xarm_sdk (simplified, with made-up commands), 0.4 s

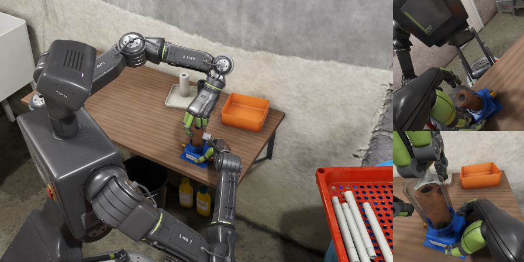R 460 9 28, -25 68 -69, 93 37 2, 63, tips 15 4 126, 24 82 126, 7 82 125, -10 43 56, -22 42 51. L 447 32 145, -1 -1 -100, 98 20 -1, 66, tips 15 -6 124, 24 -87 125, 6 -87 125, -10 -41 65, -21 -40 59. Base. Camera -158 -826 1063, 43 61 -67, 81 -58 -1
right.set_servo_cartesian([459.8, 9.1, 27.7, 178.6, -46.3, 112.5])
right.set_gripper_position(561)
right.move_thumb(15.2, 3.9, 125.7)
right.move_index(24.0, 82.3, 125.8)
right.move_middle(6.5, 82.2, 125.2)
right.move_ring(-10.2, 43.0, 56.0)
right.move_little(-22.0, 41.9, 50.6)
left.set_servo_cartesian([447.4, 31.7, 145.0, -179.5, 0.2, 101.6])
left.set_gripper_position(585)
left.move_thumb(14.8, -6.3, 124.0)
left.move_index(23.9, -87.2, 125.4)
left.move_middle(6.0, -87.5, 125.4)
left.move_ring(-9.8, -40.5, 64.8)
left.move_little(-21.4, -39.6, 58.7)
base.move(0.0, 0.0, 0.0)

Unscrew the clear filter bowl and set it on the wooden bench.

right.set_servo_cartesian([459.3, 8.5, 26.0, 179.3, -46.2, 112.1])
right.set_gripper_position(428)
right.move_thumb(18.0, 41.7, 121.8)
right.move_index(21.7, 59.9, 121.7)
right.move_middle(5.7, 64.8, 121.1)
right.move_ring(-10.6, 42.4, 55.8)
right.move_little(-21.6, 41.9, 50.5)
left.set_servo_cartesian([446.9, 32.0, 143.0, -179.4, 0.0, 54.5])
left.set_gripper_position(582)
left.move_thumb(15.0, -6.0, 123.9)
left.move_index(23.9, -87.1, 125.5)
left.move_middle(6.0, -87.3, 125.5)
left.move_ring(-9.8, -40.4, 65.4)
left.move_little(-21.2, -38.7, 59.9)
base.move(0.1, -0.1, 0.0)
